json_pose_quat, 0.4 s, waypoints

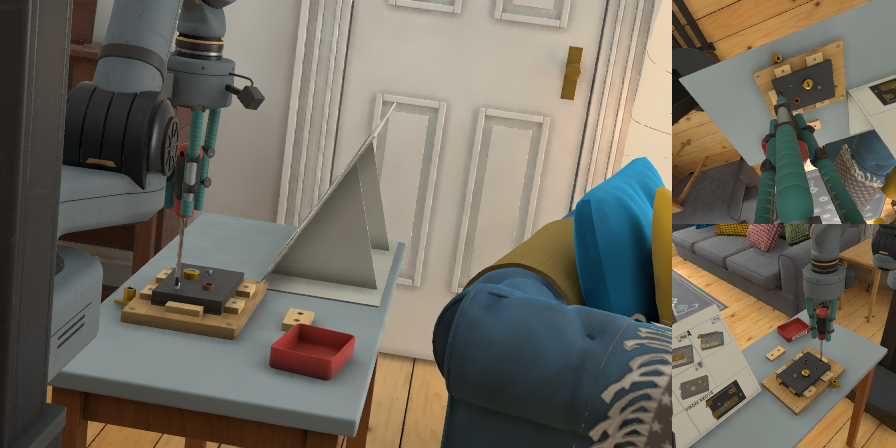R 564 -65 168, 0 0 -100, 92 40 0, 32. Camera -883 -416 529, 97 9 -24, 13 -98 12
{"arm": {"position": [0.564, -0.065, 0.168], "rotation": [0.002, -0.549, -0.836, -0.001], "gripper": 0.032}}

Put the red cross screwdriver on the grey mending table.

{"arm": {"position": [0.560, -0.061, 0.191], "rotation": [0.003, -0.548, -0.836, 0.000], "gripper": 0.043}}
